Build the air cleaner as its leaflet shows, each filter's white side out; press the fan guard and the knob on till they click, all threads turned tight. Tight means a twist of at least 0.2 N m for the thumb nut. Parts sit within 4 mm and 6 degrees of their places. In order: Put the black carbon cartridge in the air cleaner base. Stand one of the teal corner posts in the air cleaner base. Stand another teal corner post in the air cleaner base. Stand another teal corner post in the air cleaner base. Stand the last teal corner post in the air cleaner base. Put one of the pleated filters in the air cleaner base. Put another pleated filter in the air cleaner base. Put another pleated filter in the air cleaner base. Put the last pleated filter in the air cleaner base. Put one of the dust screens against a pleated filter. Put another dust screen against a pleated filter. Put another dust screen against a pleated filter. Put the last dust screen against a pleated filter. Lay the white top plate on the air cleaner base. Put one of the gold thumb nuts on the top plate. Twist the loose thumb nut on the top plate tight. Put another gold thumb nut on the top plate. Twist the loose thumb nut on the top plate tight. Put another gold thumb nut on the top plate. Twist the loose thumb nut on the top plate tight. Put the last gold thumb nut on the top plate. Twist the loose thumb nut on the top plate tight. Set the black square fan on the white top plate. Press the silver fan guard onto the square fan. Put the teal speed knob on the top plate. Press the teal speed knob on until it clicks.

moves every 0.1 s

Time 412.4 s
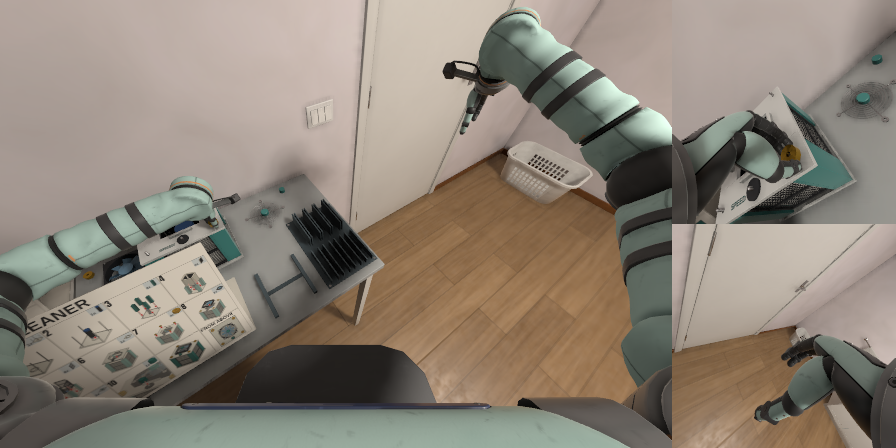C552 R580573388499600497554503584068t512498604i518580605m503580605e601547304 L413627352500600499560500420018t513476604i517444605m503447605e381574278 E500552

L500500499500551499500
L501499499500551499500t501482494
L501499498500551499500
L500500498500549499500
L500499498500546499500
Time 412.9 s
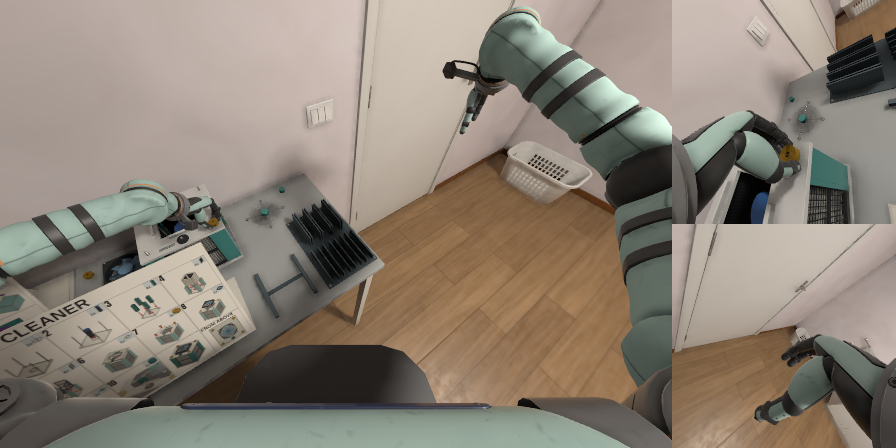C552 R580573388499600496554503584068t512498604i518580605m503580605e601547304 L413628352499600499478499402017t512476604i517445605m503446605e372562268 E500552

L500499499500545499500
L499499499500545499500
L500499499500547499500
L500499499500549499500
L501499499500551499500
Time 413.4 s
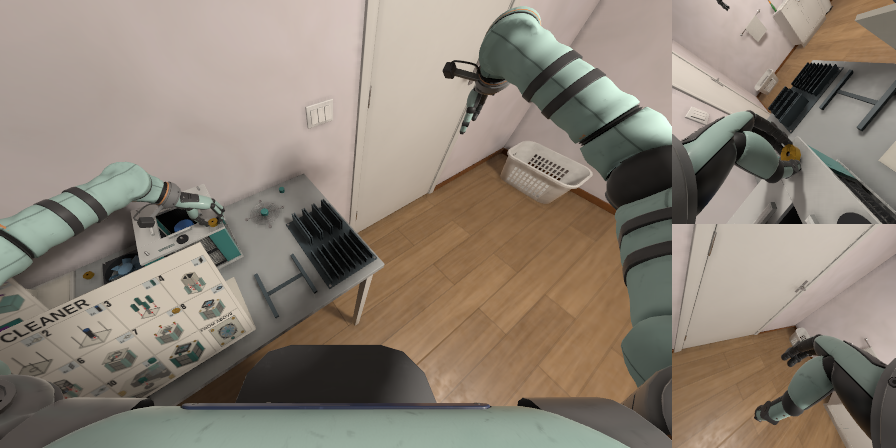C552 R580573388499600497554503584068t512498604i518580605m503580605e600547304 L412627352499600500411499455017t513475604i517444605m503446605e376566275 E500552

L501499499500551499500
L501499499499551499500
L501499499499551500500
L501499499500551501500
L501499498500552501500
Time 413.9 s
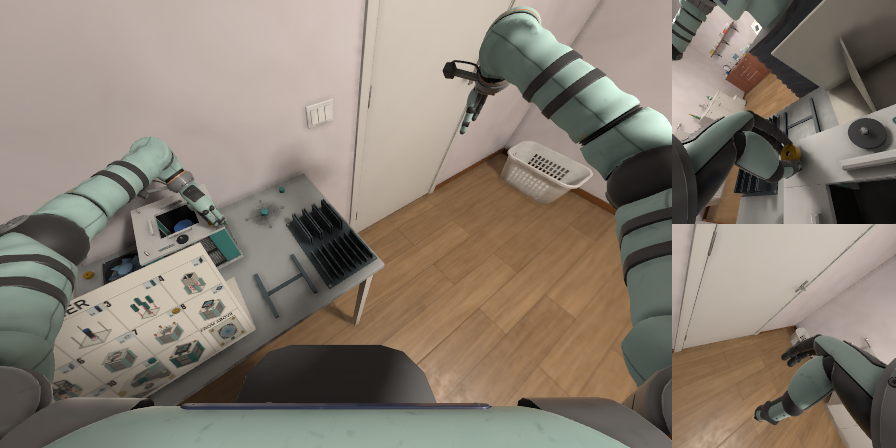C552 R580573387499600497554503584068t512498604i518580605m503580605e601547304 L412628352501600500412501548017t513475604i517444605m503447605e394569295 E500552

L501499498500549501500
L501499498500544501500
L500498498500533502500
L500498498499517502500t498481493i500514495m501505498
hold
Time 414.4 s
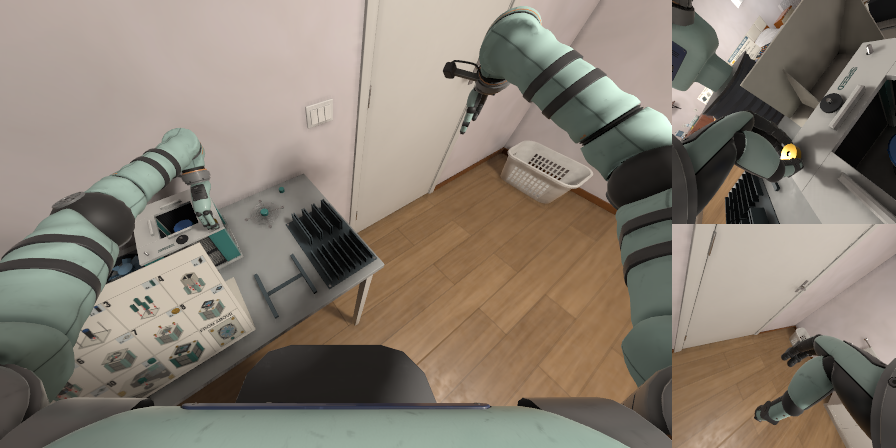C552 R580573387499600497554503584068t512498604i518580605m503580605e600547304 L412627352500600500462501592017t516476604i518445605m503447605e408568305 E500552

Lt496482493
hold
Lt497490497i499508498m500503499
Lt500499500i500501500m500501500
Lt501501500i500499500m500499500
L500499498t500501500i500499500m500498500
Lt500502500i500498500m500498500
Lt500502500i500497500m500498500
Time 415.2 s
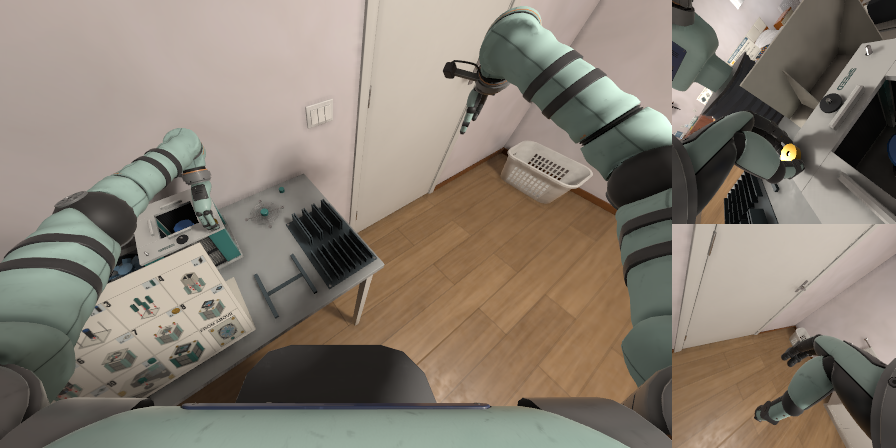C552 R580573387499600497554503584068t512498604i518580605m503580605e600547304 L412628352500600499462501593021t516478604i518443605m503445605e408568305 E500552

Lt499506500i500494500m501492500
Lt498505500i500496500
Lt497504500i499498500
Lm500499500
hold
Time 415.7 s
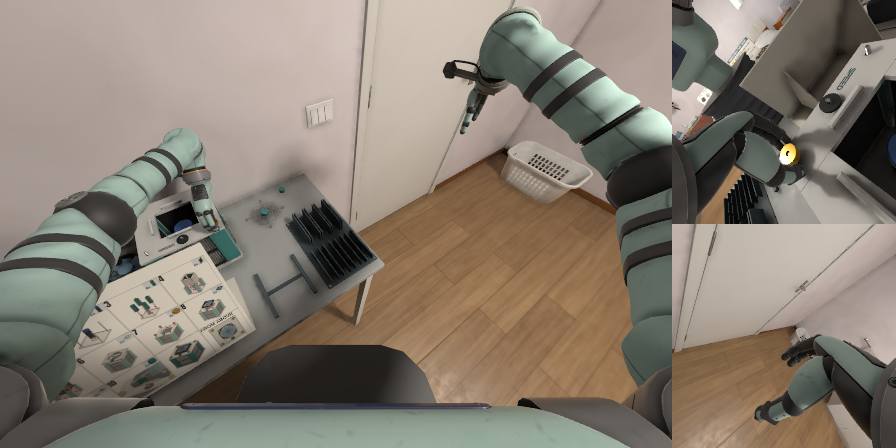C552 R580573387499600496554503584068t512498604i518580605m503580605e601547304 L412628352500600499462501593033t514483604i518438605m504437605e409568305 E500552

hold
L500498498501493500500
L500498498501479500500
L500498498500467499500
L500498498500458499500e473501483
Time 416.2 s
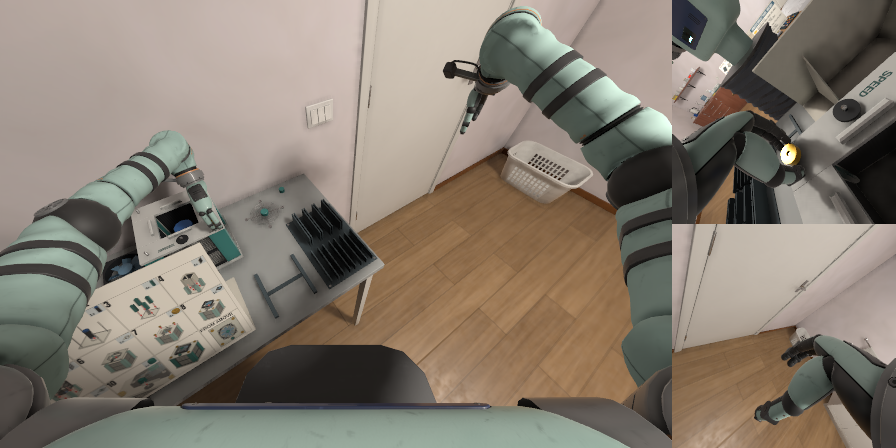C552 R580573387499600496554503584068t512498604i518580605m503580605e600547304 L412628352500600500437500578033t513484604i517438605m503438605e403569302 E500552

L500498498500454500500
L500499497500453500500
L500499498501455499500
L500498498501460499500
L500498498501470499500
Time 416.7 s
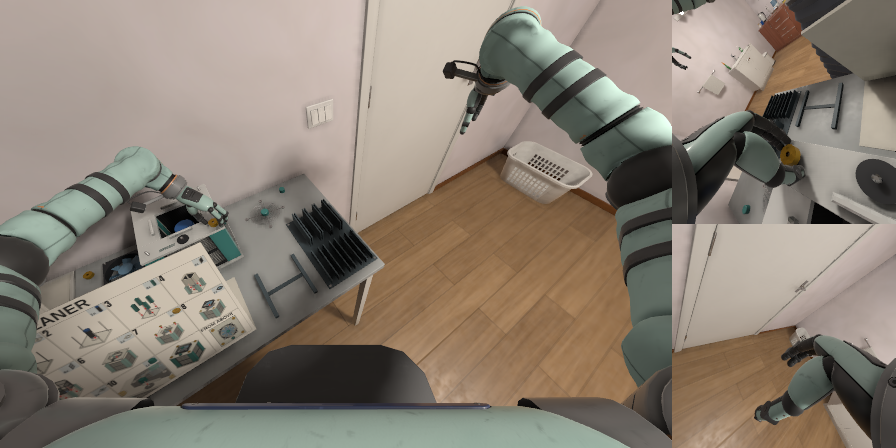C552 R580573387499600497554503584068t512498604i518580605m503580605e601547304 L413628352499600499400499500033t513484604i517438605m503438605e385570286 E500552

L500498499501485499500
hold
L501498499500500499500
hold
L501499499
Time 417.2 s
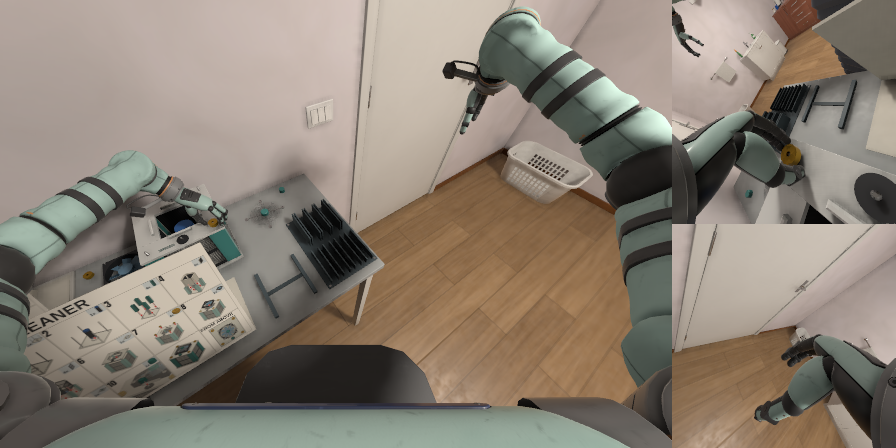C552 R580573387499600496554503584068t512498604i518580605m503580605e601547304 L412628352500600500400500493033t513484604i517438605m503438605e382570282 E500552

hold
hold
Lt500495500i500505500m500505500
Lt500490500m500510500
Lt500496500i500506500m500505500
Lt500496500i500506500m500505500
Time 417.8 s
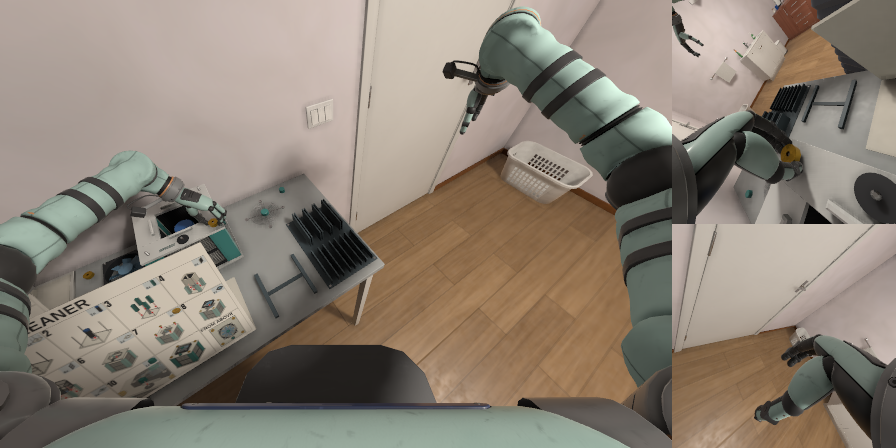C552 R580573388499600496554503584068t512498604i518580605m503580605e601547304 L412628352500600500400500493021t513478604i517443605m503445605e383570283 E500552

Lt499500500i500502500m500501500
Lt501489497i500507498m500504499
Lt502476492i500514495m500507497
Lt504468486i499520492m500510496
hold
L501498498t504471487i499520492m501510496
Lt504471487
hold
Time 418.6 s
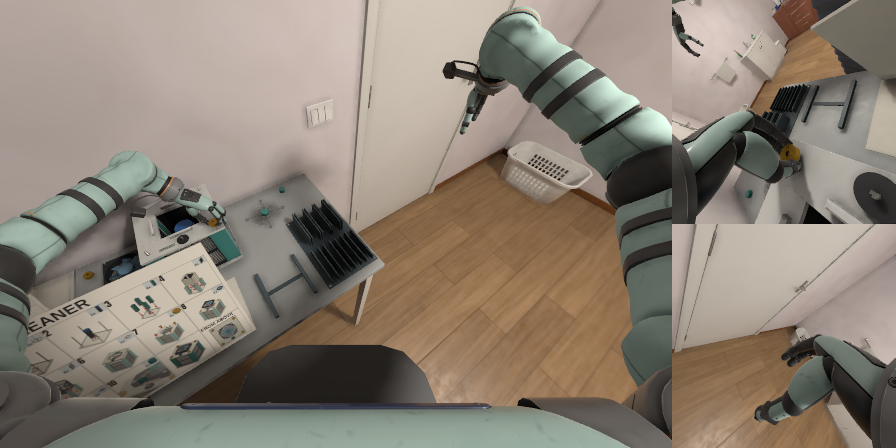C552 R580573387499600496554503584068t512498604i518580605m503580605e601547304 L413628352501600500400501493016t512475604i517445605m503447605e383570282 E500552

L501498498500502500500t504473489i500519493m501509497
L501498498500506500500t503479492i499515495m500507497
L501498497500510500500t503481493i499514495
L501498497500513500500t503480493m500506497e509498512
L501498497500514501500t502478492i499515495
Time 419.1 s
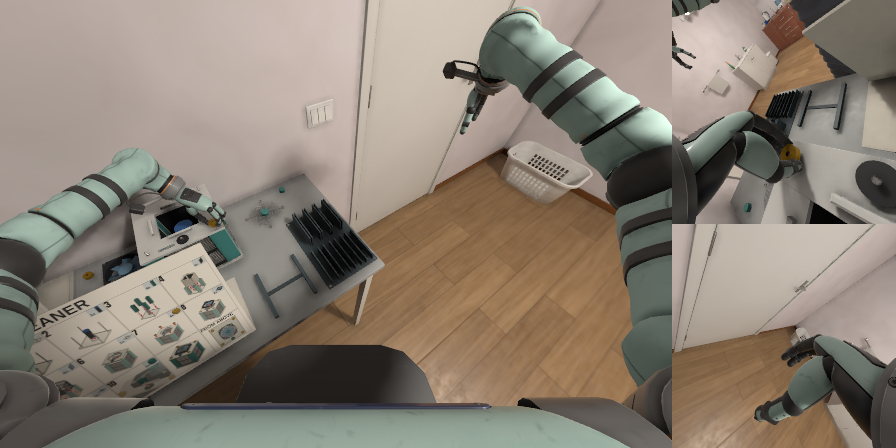C552 R580573387499600496554503584068t512498604i518580605m503580605e601547304 L413628352501600500400501506016t514476604i518445605m503448605e385569285 E500552

L501498497500515501500m501506498
L500498496500514500500t501477491i500516494
L500498496500513500500t500476491i500517494
L500498496500510501500i500517494
Lt499477491
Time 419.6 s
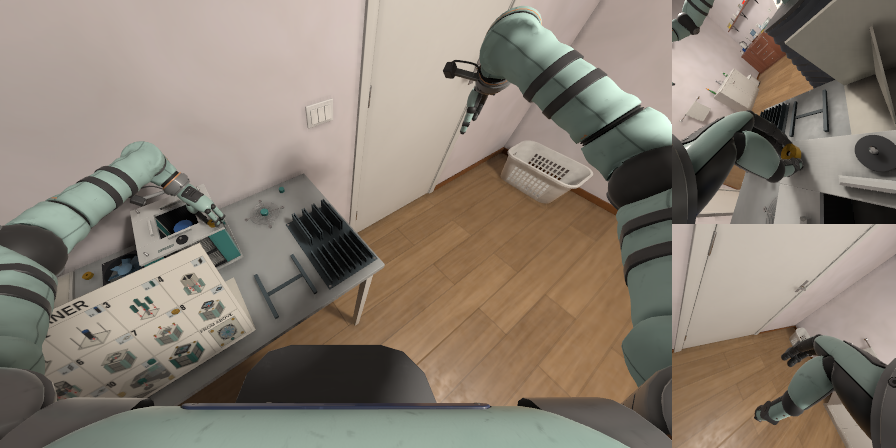C552 R580573387499600496554503584068t512498604i518580605m503580605e601547303 L412628352500600500404500529016t516475604i516445605m503449605e389569290 E500552

hold
L500498496500501500500t498478492
hold
hold
L500499496500505500500t497478492i501516495
L499499496500509500500t497479492i501515495
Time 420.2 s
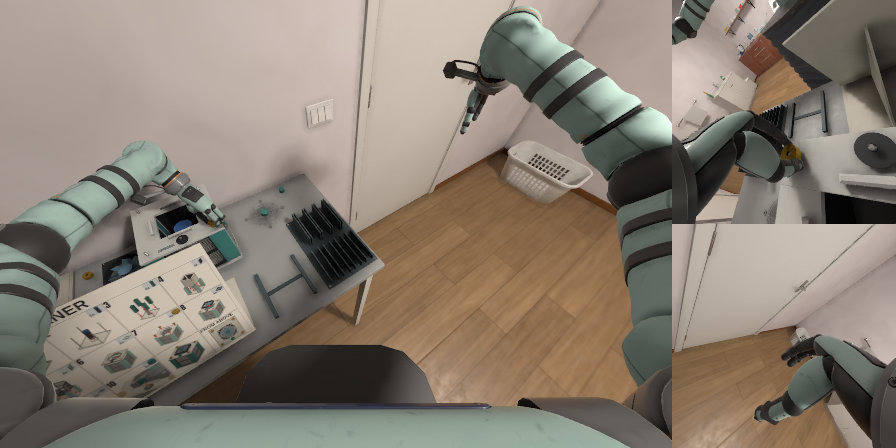C552 R580573387499600496554503584068t512498604i518580605m503580605e601547303 L413628352501600500405501531016t515476604i517445605m503449605e390569291 E500552

L499498495500512501500m501505498
L499498495500514501500t497480493
L499499496500514500500i499514495
L499499495500514500500
L498498495500513501500
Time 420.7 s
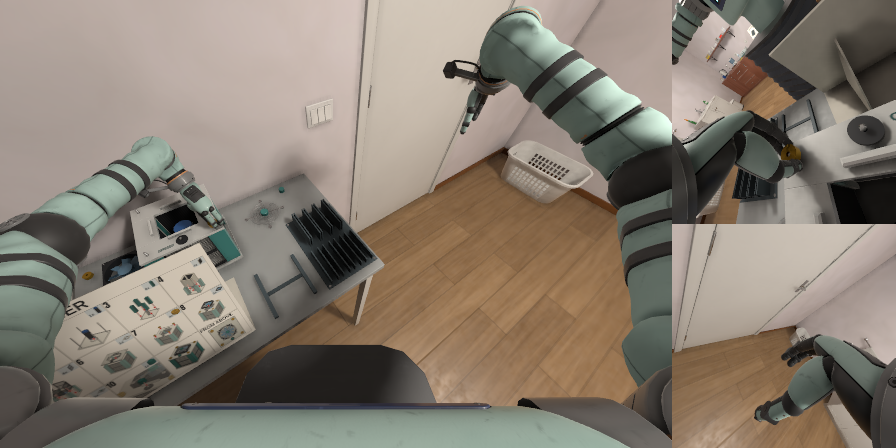C552 R580573387499600496554503584068t512498604i518580605m503580605e601547303 L412628351501600500414501552017t514476604i518445605m503448605e395569295 E500552

L498498496500511501500
L498499496500507500500
Lt498477492i500515495
hold
hold
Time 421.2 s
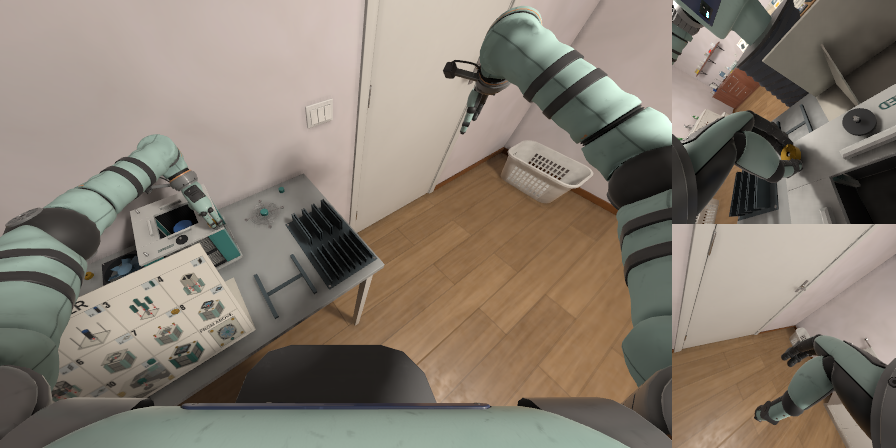C552 R580573387499600496554503584068t512498604i518580605m503580605e601547303 L412628351501600500422501562016t514476604i518445605m503449605e397569297 E500552

L498498496500505501500
L498498496500510501500
L498499496500513500500t497479492i498514495
L498499496499514500500
L498499496500514501500t496481493i499513496
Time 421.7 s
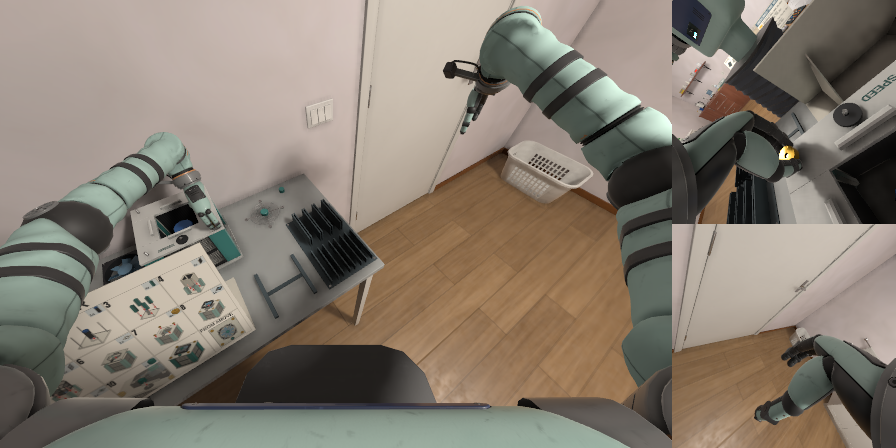C552 R580573387499600496554503584068t512498604i518580605m503580605e601547303 L412628351501600499433501574016t514475604i517447605m503446606e401568300 E500552

L499498498500514501500t497480493m501509496
L500498498500513500500t497479492i500512496
L500498499500511500500
Lt497480492i499510496
L500498498500502501500t496481493
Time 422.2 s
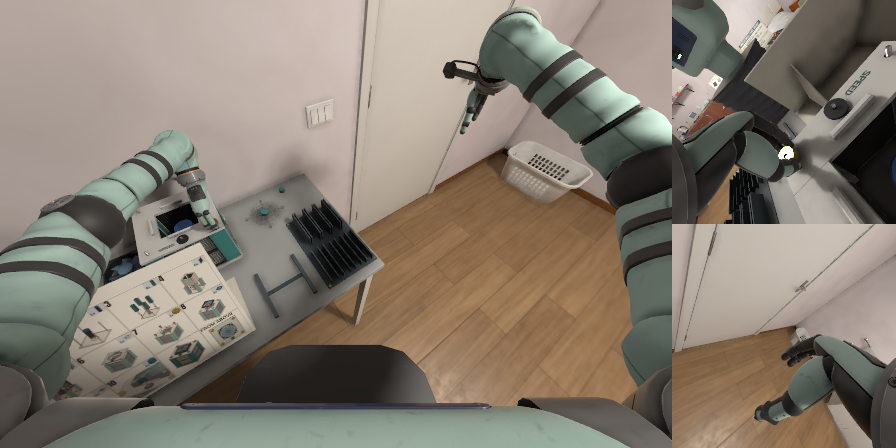C552 R580573387499600496554503584068t512498604i518580605m503580605e600547304 L411628352500600499449501586015t515474604i518447605m503446606e405568303 E500552

hold
Lt496480492i499512495m501511495
hold
Lt496479491i499513495
L501498499500503500500t496476490i499514495m500512495
L500498499500507500500t496475490i499515495
